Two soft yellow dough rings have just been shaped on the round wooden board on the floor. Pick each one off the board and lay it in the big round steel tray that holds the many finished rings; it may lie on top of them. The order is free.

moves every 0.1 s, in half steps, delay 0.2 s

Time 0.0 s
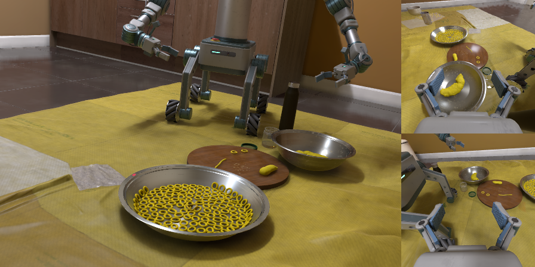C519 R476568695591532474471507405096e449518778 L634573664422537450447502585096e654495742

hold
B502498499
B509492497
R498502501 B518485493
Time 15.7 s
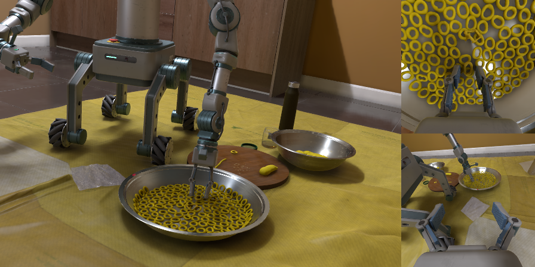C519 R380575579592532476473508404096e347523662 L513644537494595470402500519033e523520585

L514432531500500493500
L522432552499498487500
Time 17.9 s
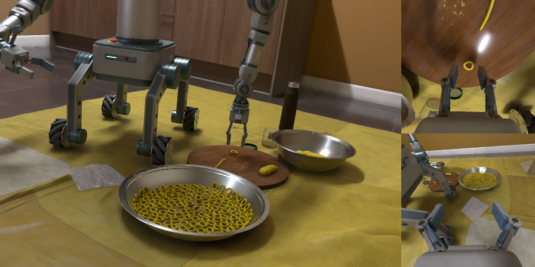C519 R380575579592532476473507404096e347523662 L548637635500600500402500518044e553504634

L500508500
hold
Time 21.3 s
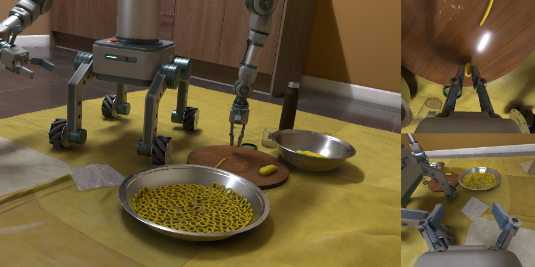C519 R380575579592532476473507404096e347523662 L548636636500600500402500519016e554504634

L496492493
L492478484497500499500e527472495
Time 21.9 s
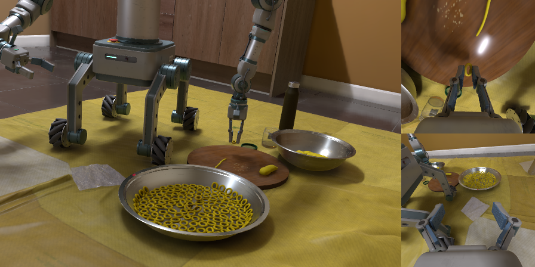C519 R380575579592532476473507404096e347523662 L544629627505600496402506518016e559498633

L457480402484500489500
L457486402485500490500
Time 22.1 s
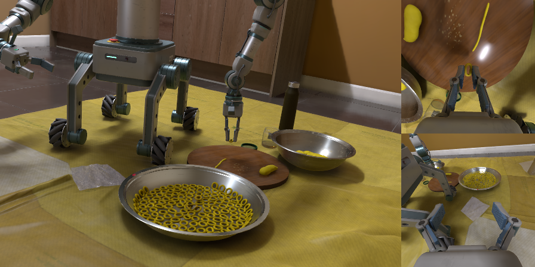C519 R380575579592532476473507404096e347523662 L539625617509599490402511518016e560498632

L458490404487500494500
L458490404486500497500
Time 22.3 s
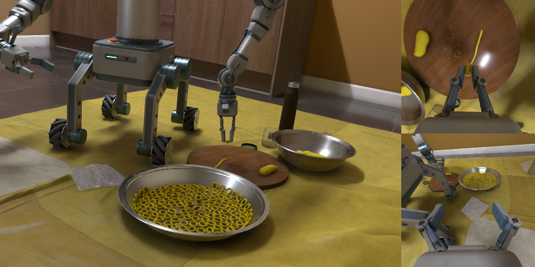C519 R380575579592532476473507404096e347523662 L534623606513598484403516517016e559499629

L455494403487502498500
L454496402488502500500
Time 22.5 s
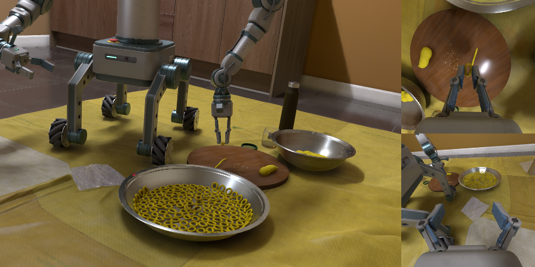C519 R380575579592532476473507404096e347523662 L530622595515597480403518517016e558502626

L455500403492500502500
L458502404493500504500
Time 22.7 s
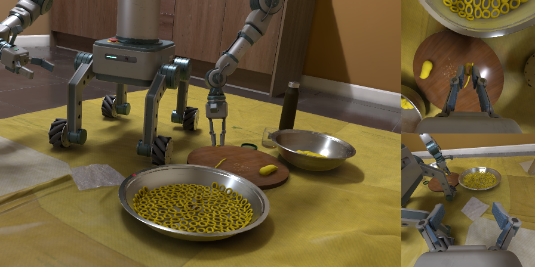C519 R380575579592532476473507404096e347523662 L524621584515596476403519516016e555505622

L455506403492502507500
L453508404494502509500e468530459
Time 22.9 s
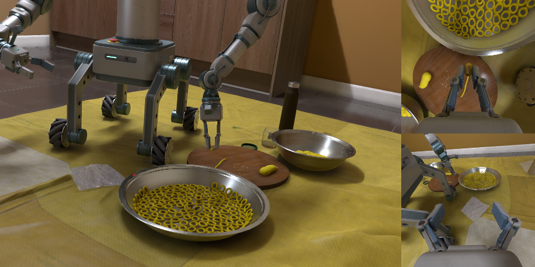C519 R380575579592532476473507404096e347523662 L520621574514595473403518516016e553508617

L454514406496502512500e463530455
L457520407497502514500
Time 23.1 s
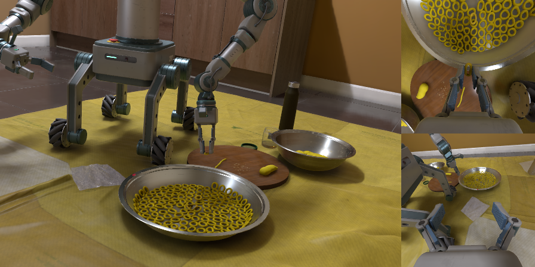C519 R380575579592532476473507404096e347523662 L514622563510595471403516516016e549511613

L455530408496502516500
L457542414499504517500
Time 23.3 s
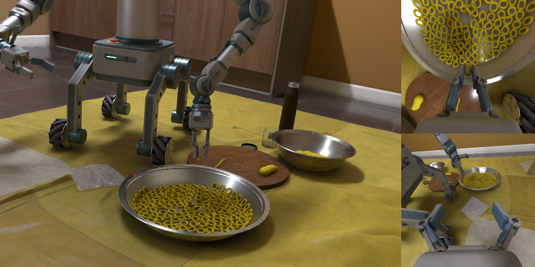C519 R380575579592532476473507404096e347523662 L509624553505595470402511517016e545514607

L464560426499502514500
L473570439499502510500
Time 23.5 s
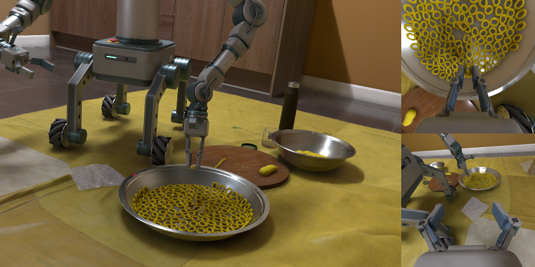C519 R380575579592532476473507404096e347523662 L504629543499595470402505518016e538517600

L482566462
L491552482
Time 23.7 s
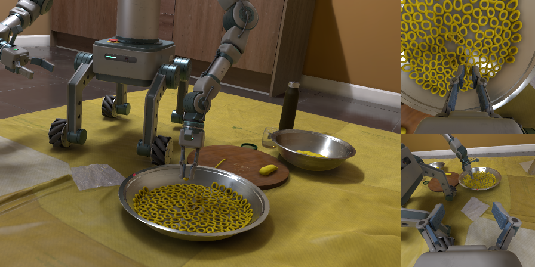C519 R380575579592532476473507404096e347523662 L501637536495595469402501519016e528521592

L501534497
L503518501
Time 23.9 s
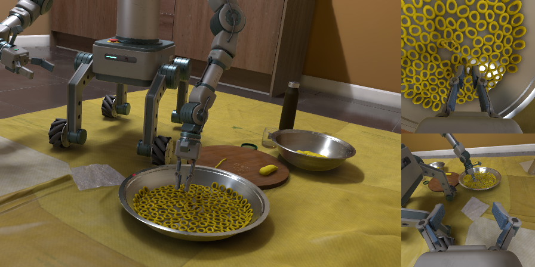C519 R380575579592532476473507404096e347523662 L500643534494595469402500519016e519523588

L501510502
L500504500500500500517
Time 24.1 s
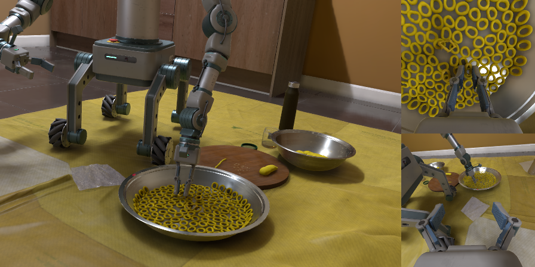C519 R380575579592532476473507404096e347523662 L500645534494595469402500519016e516523586

hold
hold
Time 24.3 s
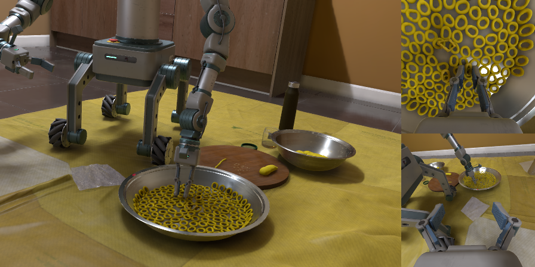C519 R380575579592532476473507404096e347523662 L500645533494595469402500519020e515523586

hold
hold
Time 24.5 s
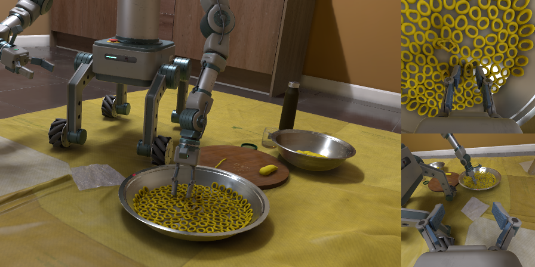C519 R380575579592532476473507404096e347523662 L500645533494595469402500519034e515523586

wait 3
L498500501
hold
hold
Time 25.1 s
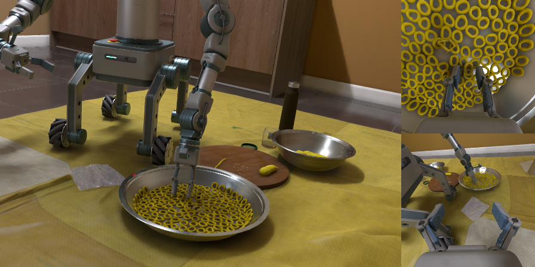C519 R380575579592532476473507404096e347523662 L500645534494595469402500519034e516523586

hold
L501488502
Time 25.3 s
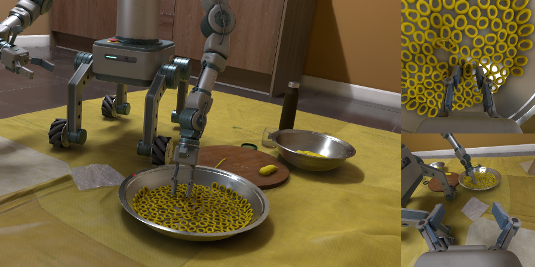C519 R380575579592532476473507404096e347523662 L500645534494595469402500519034e516523586

L501472502
L501450506
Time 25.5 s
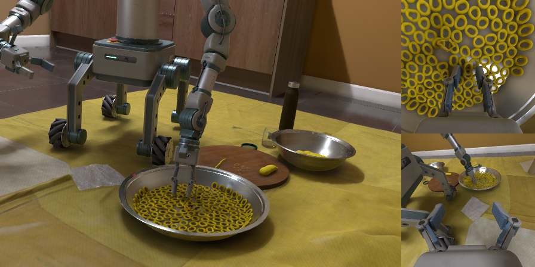C519 R380575579592532476473507404096e347523662 L500644534494595469402500519034e518523587

L499432510501500502540
L499420517501500502540e580470535
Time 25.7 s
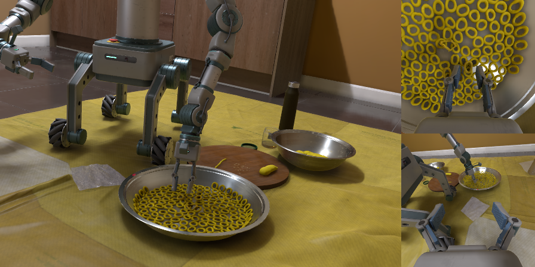C519 R380575579592532476473507404096e347523662 L500638534495595469402501519034e526521590

L497418525500500500540
L498422532498500501540
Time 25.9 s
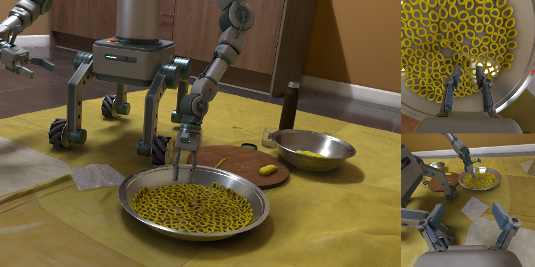C519 R380575579592532476473507404096e347523662 L500629536494595470402500519043e535517594

L496432533498500501536
L496452528
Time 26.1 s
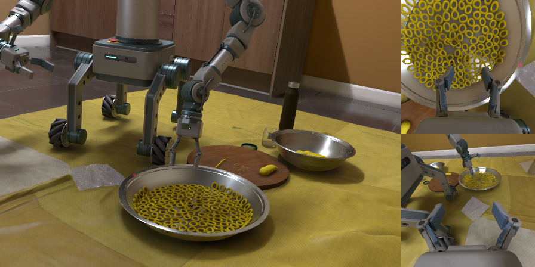C519 R380575579592532476473507404096e347523662 L500620539495595469402501519079e543514598

L496472521
L500488512
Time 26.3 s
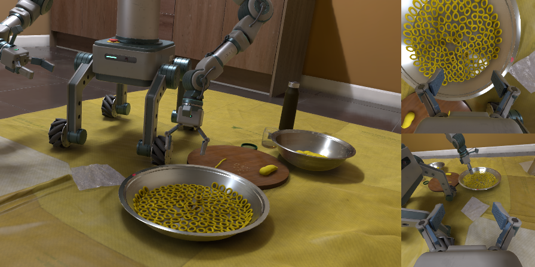C519 R380575579592532476473507404096e347523662 L499614542495595469402501519096e547511600

L500498504501500502500
hold
